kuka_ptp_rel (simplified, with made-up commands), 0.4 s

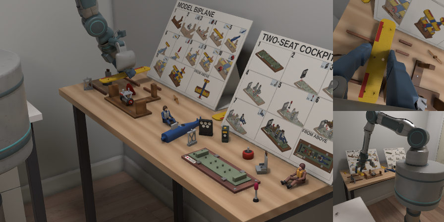R joints -8 61 101 -144 16 -19, 684 47 65, 52 -10 -85, -18 -98 0, 43. Torso joints 337. Base. Camera -646 -1339 726, 68 62 -39, 66 -75 -4

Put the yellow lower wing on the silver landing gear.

PTP_REL {A1 -2.66, A2 -5.32, A3 1.57, A4 37.48, A5 3.32, A6 -20.45}
GRIP(38.7)
